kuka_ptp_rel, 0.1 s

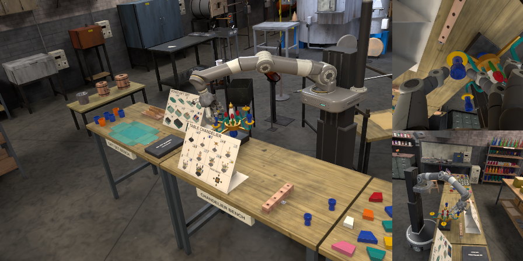R joints 20 65 -30 44 -9 112 64, 652 -331 1111, -20 17 -97, -76 -64 5, 35, tips 0 -29 175, 30 95 176, 0 29 178, -30 101 174. Torso joints 915. Base. Camera 1587 1199 1958, -41 -79 -46, -84 52 -14

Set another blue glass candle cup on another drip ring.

PTP_REL {A1 -0.08, A2 -0.42, A3 -0.08, A4 0.01, A5 -0.36, A6 0.58, A7 -0.24}
GRIP(46.9)
SET_index({index_x 0.0, index_y 3.9, index_z -2.6})
SET_ring({ring_x 0.0, ring_y 3.6, ring_z -2.6})
